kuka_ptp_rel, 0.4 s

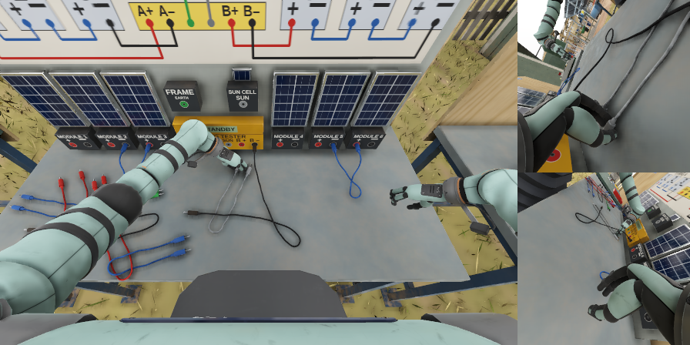R joints -9 62 2 104 111 -74 -46, 343 -409 89, 13 -6 -99, 42 91 0, 26, tips 13 20 105, 18 59 105, 4 59 105. L joints 46 18 -35 49 105 -81 -79, 522 77 14, 24 -13 -96, 34 94 -5, 16, tips 12 -25 105, 18 -54 106, 3 -54 105. Torso joints 391. Base. Head 0 54. Camera 72 -2 632, 57 0 -82, 0 -100 0

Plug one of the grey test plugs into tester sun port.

R: PTP_REL {A1 0.09, A2 0.02, A3 -0.09, A4 0.08, A5 -0.11, A6 0.02, A7 0.17}
L: PTP_REL {A1 0.03, A2 -0.01, A3 0.07, A4 -0.19, A5 0.09, A6 -0.06, A7 -0.16}
L: GRIP(0.0)
L: SET_thumb({thumb_x -0.6, thumb_y -2.5, thumb_z -0.3})
L: SET_index({index_x 0.0, index_y 5.0, index_z 0.4})
L: SET_middle({middle_x 0.0, middle_y 4.6, middle_z 0.1})
